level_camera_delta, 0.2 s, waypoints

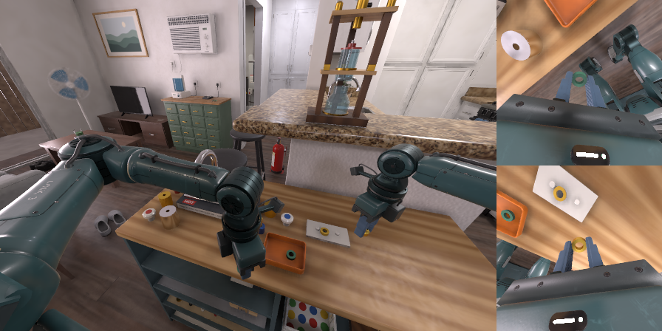R 308 383 310, -1 100 0, 89 1 45, 25. L -12 383 215, 0 100 0, 37 0 -93, 26. Base. Camera 490, 0 51 86, 100 0 0

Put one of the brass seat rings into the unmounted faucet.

R500500500500500500475 L500500500500500500474 B500474500
